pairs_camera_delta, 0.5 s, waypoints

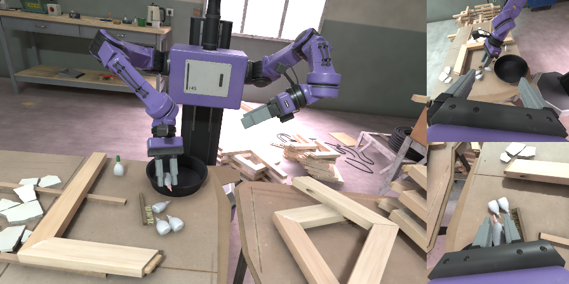R -128 110 712, 9 99 -11, -94 5 -33, 28. L 94 -61 702, -88 40 25, 17 -21 96, 94. Camera 545, 11 -88 -46

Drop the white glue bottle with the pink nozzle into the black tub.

R: position x=+12 y=-39 z=+109 rotation rx=+1.5 ry=-0.6 rz=+0.3 grip=-4 | L: position x=+0 y=+0 z=-1 rotation rx=-0.1 ry=+0.0 rz=-0.1
